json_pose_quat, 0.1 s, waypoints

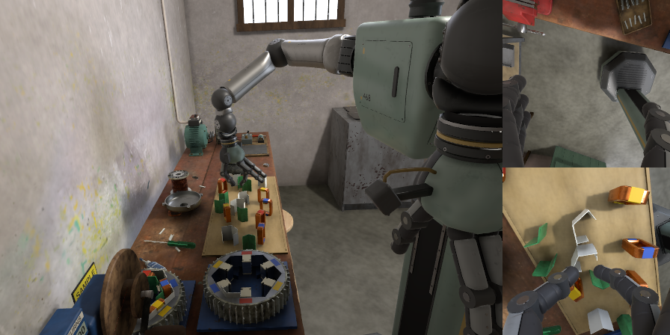R 424 -438 132, -11 4 -99, -91 39 12, 16, tips 0 -18 145, 23 103 129, 0 16 147, -23 103 129. L 302 449 401, 0 0 -100, 0 -100 0, 126, tips 0 76 145, 23 -74 147, 0 -74 147, -23 -74 147. Base. Camera 529 684 649, -13 -92 -38, -99 16 -4
{"right": {"position": [0.424, -0.438, 0.132], "rotation": [0.036, 0.550, -0.833, -0.047], "gripper": 0.016, "thumb": [0.000, -0.018, 0.145], "index": [0.023, 0.103, 0.129], "middle": [0.000, 0.016, 0.147], "ring": [-0.023, 0.103, 0.129]}, "left": {"position": [0.302, 0.449, 0.401], "rotation": [0.001, 1.000, 0.000, -0.001], "gripper": 0.126, "thumb": [0.000, 0.076, 0.145], "index": [0.023, -0.074, 0.147], "middle": [0.000, -0.074, 0.147], "ring": [-0.023, -0.074, 0.147]}, "base": [0.000, 0.000, 0.000]}

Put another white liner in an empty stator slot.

{"right": {"position": [0.419, -0.470, 0.096], "rotation": [0.037, 0.589, -0.806, -0.047], "thumb": [0.000, -0.017, 0.145], "index": [0.023, 0.102, 0.129], "middle": [0.000, 0.016, 0.146], "ring": [-0.023, 0.102, 0.129]}, "left": {"position": [0.303, 0.449, 0.401]}, "base": [0.000, 0.000, -0.001]}
